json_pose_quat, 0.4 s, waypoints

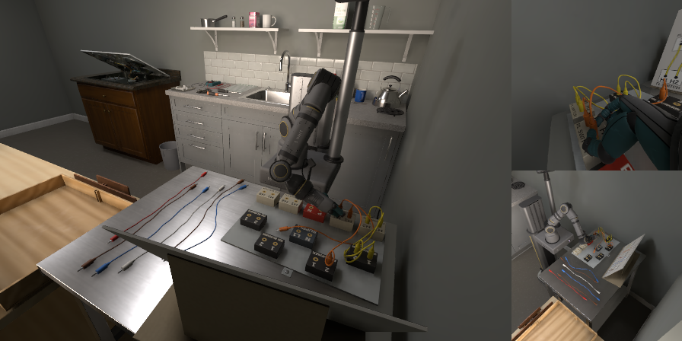R 367 271 150, -57 57 -60, 70 71 1, 2, tips 17 28 91, 16 47 92, 6 38 52. Base. Camera 1021 322 621, -78 -40 -49, -47 88 1
{"arm": {"position": [0.367, 0.271, 0.150], "rotation": [0.413, -0.337, -0.828, -0.173], "gripper": 0.002, "thumb": [0.017, 0.028, 0.091], "index": [0.016, 0.047, 0.092], "middle": [0.006, 0.038, 0.052]}, "base": [0.000, 0.000, 0.000]}

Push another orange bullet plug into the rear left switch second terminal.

{"arm": {"position": [0.367, 0.271, 0.144], "rotation": [0.400, -0.325, -0.834, -0.199], "gripper": 0.000, "thumb": [0.018, 0.048, 0.078], "index": [0.020, 0.029, 0.078], "middle": [0.006, 0.037, 0.053]}}
